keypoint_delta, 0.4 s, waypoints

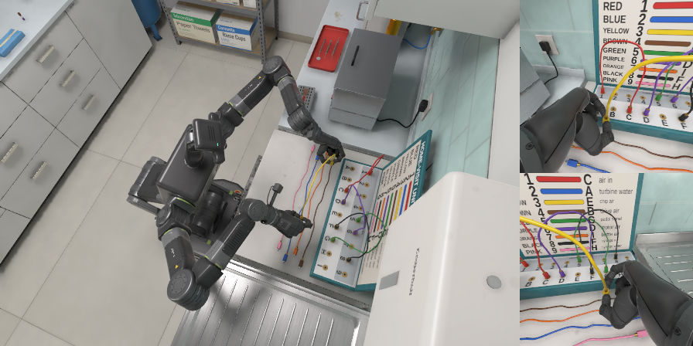R 80 1082 329, 43 81 39, 70 -3 -71, 1, tips 16 35 106, 22 57 108, 6 45 62, -10 44 56, -22 41 51. L 205 1081 545, 10 81 -57, -99 3 -13, 2, tips 16 -34 107, 18 -57 108, 6 -45 62, -10 -44 56, -22 -42 51. Base. Camera 1222, -6 90 43, 100 7 0

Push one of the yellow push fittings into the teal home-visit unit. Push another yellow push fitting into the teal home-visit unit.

R531501512505498498498499504t502511494i498489493m500500500r500500500l500500500 L578518434506498498497498497t503478485i505521484m500500500r500500500l501500500 B500500500
